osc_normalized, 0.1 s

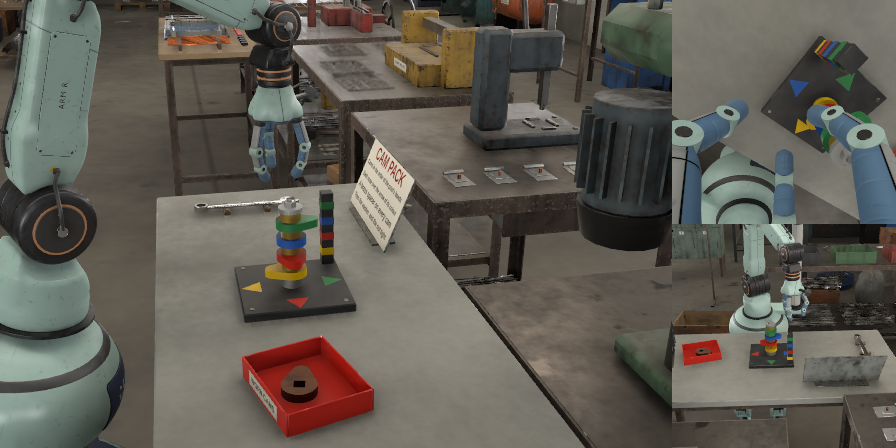R 334 169 206, 1 2 -100, 15 -99 -2, 55, tips 0 -43 151, 28 16 152, -27 16 151. Base. Camera 186 -1155 640, 17 91 -38, 98 -19 0

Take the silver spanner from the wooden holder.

[-0.012, 0.142, -0.064, 0.004, 0.008, 0.314, 0.35, 0.000, 0.013, -0.007, -0.009, -0.006, -0.007, 0.000, 0.000, 0.000, 0.000, 0.000, 0.000]
